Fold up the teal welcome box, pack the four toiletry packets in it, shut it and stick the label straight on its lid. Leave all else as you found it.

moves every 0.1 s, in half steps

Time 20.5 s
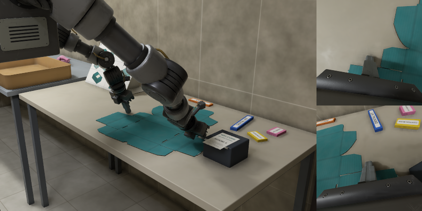C519 R547639554550563560577500436000e504557463 L464640625526591531577500436000e393543600

R500510500
hold
hold
R498506498 L500506498
R495504495498500502500 L497504494
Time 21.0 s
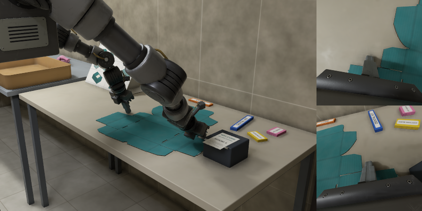C519 R547639554550562560577500436000e504557463 L464640625526591532577500436000e393543600

R488504488495500505500 L490502485
R478504475491500509500 L478502475
R462504457488502512500 L467502464500502500500
R447504443486504514500 L458502458500506500500
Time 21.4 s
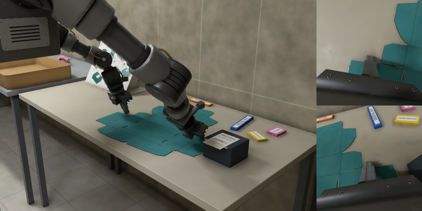C519 R544639551548567557576501435000e507556459 L462640622526591532576500435000e389543602

R441506438484506514500 L455502456
R441506440484506514500 L458502458500506498500
R441506442484506514500 L458502460500506498500
R441506442484506514500 L458502460500508500500
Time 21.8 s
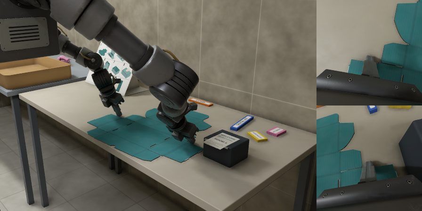C519 R533640540544576548573501432000e510555448 L453640614529591531574500432000e379545605

R441506440484506514500 L458502458500508500500
R441506438484506514500 L457502456502506500500
R441504438484506514500 L456502458500506500500
R441504440486506514500 L456502458500506500500
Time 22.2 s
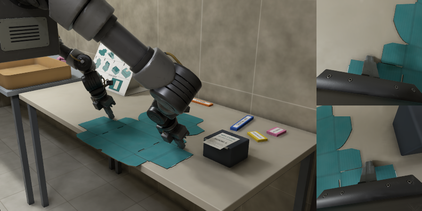C519 R522640529538584538570500429000e511556441 L445640606531590531571500429000e371545607

R441504440486506514500 L458502460500506500500
R441504442488506512500 L458502460500506500500
R453504452491504507500 L462502463
R465504465 L468502470
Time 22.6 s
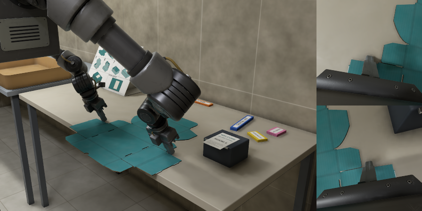C519 R512640518533589531568500426000e509558435 L438640598532590530568500427000e365546608

R481502482 L483502482
R491502491 L493502493
hold
hold
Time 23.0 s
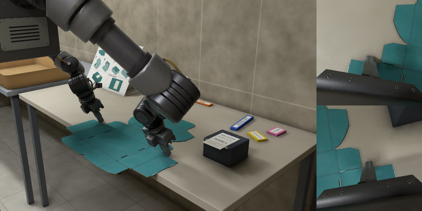C519 R509640516533590530568500426000e509558434 L436640596532590530568500427000e363547608

R483470494505508509500 L514474484497500505540
R462444489513516518500 L527450464493502507540e542488500
R438442478524526529500 L546446437489502510540
R421468467529530534500 L547470417488500514540
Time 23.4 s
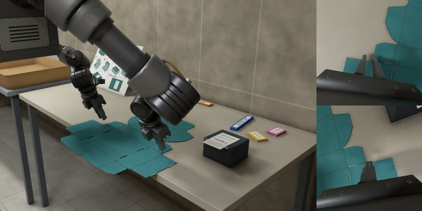C519 R503633514527590534560512421000e508558428 L439634590529592526567500426026e370545608

R407486459532534538500 L551486402484498518540
R403492459534536540500 L550492398484500518540
R401496459534536540500 L548496398484500518535
R404494461534536540500 L546502399486500516500e604502437
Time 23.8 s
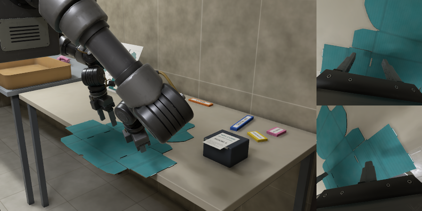C519 R485631506513586548534542416000e501560410 L449632571519597516567500426084e388549597

R402494461534536540500 L542520409488500516500e594496438
R406494461536534539500 L534538428490500514500e569502444
R401498459536532539500 L520540457
R400504464534530542500 L508530483
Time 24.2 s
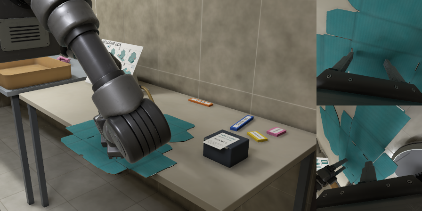C519 R466630498504576565501565424000e488563394 L456638557510599510567500426090e403550586

R391516469534524544500 L500522498
R394530477536516543500 L496520503
R407554485534510540500 L500514500
R433578495529504532500
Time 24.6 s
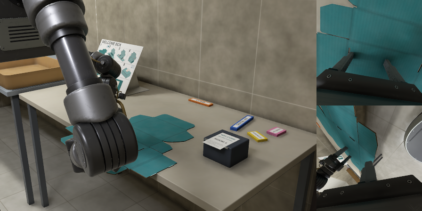C519 R446635493494559580472576442000e474566386 L455640556511599510567500426089e403551585

R465600509519502522500
R490604516512500510500
R502570514
Re499512520
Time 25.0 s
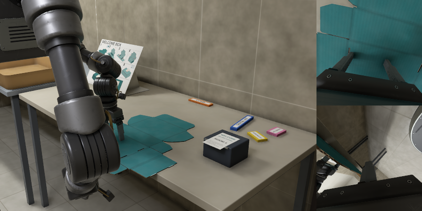C519 R442653495489550586464579450000e466574394 L455640556510599509567500426089e402551585

R502504500
hold
R502500502500500500500
hold
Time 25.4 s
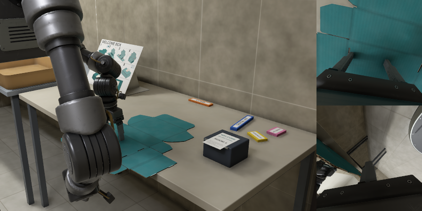C519 R442654495489550586464579450000e467574395 L455640556510599510567500426089e402551586

hold
R500500528
R500498555
R500492569
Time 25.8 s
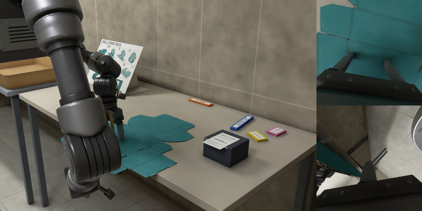C519 R442654501489550586464579450000e467575398 L455640556510599510567500426089e402551586

R498482557
R496460531496500501500
R495440509494500499500
R500428498492500499500
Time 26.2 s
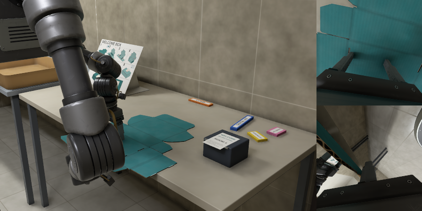C519 R440645506489552584464577447000e468576399 L455640556510599510567500426089e403551585

R505428505494500499500
R514430516492500499500
R523434523490500499500
R533442532482500499500 L498514500
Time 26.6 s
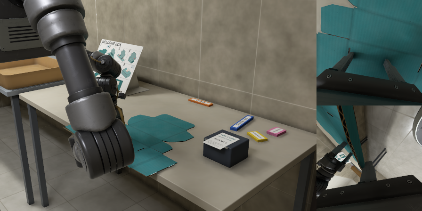C519 R443632509490558581465574443000e473573397 L456640556510599510568500426089e403551586

R538454537473500498500
R542466542467500497500
R545478544463500495500
R547490548463498495500
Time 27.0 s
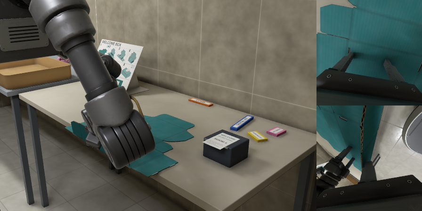C519 R451627515491575566466560427000e483572406 L456640556511599510568500426090e402551586

R547502548465498495500
R549518546469500494500
R546530542475502495500
R537536533482500499500
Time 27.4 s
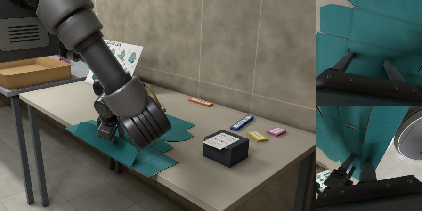C519 R459630523494586551468546417000e492571426 L456640556511599510568500427090e403551585

R527536522486500500500
R521536517490500499500
R521542517490502497500
R521540517492502497500
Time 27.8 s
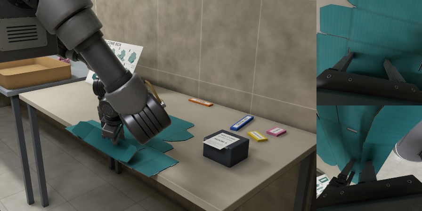C519 R461633525494589546469542415000e493571433 L456640556511599510568500426090e402551585

hold
hold
R512528510496500501500
hold
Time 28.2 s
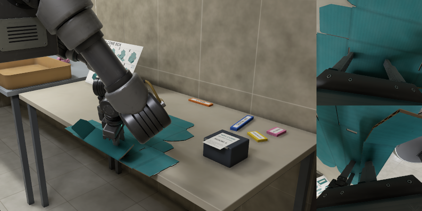C519 R461634526494589544469541414000e493571435 L456640556511599510568500426090e402551585

R511524508
R509522509498502500500
R509520507
hold
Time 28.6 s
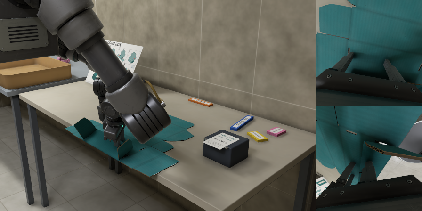C519 R462635526494590544469540414000e493572435 L456640556511599510568500426090e402551585

hold
hold
hold
hold
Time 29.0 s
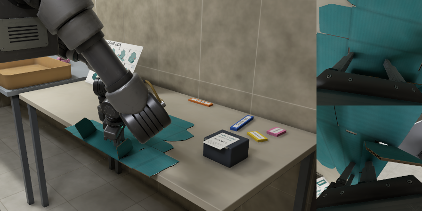C519 R462636526494590544469540414000e492572435 L456640556511599510568500426090e402551585

hold
hold
hold
hold
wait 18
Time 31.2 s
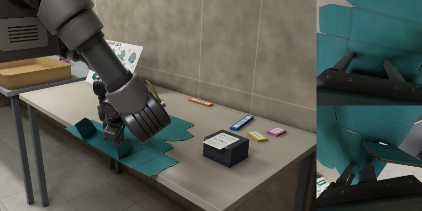C519 R462636526494590544469540414000e492572435 L456640556511599510568500426090e402551585

R505508503
R497490496506500501500
R486470486514500502500
R474460475521500503500
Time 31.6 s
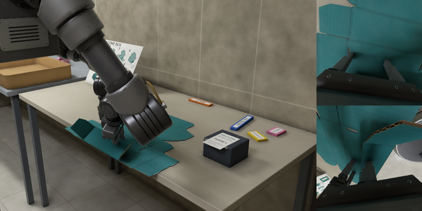C519 R460632525494587549469545416000e493571432 L456640556510599510568500426090e403551585

R467460468518500501500e499494434
R475460477508494499500
R487454492495488495500
R503450510482480490500e555464603
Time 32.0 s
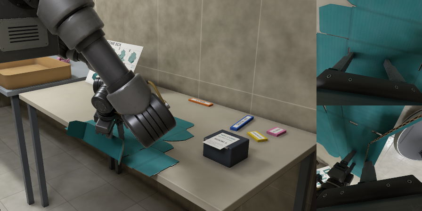C519 R456623521493585552474548417000e495570426 L456640556511599510568500426090e402551586

R513448518476478485500e573440659
R523460517476482485500e564436651
R517482508e533460588
hold
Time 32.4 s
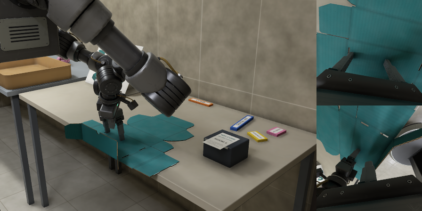C519 R458616523495591541485540410000e505560449 L456640556510599509568500426090e403551585

hold
hold
hold
hold
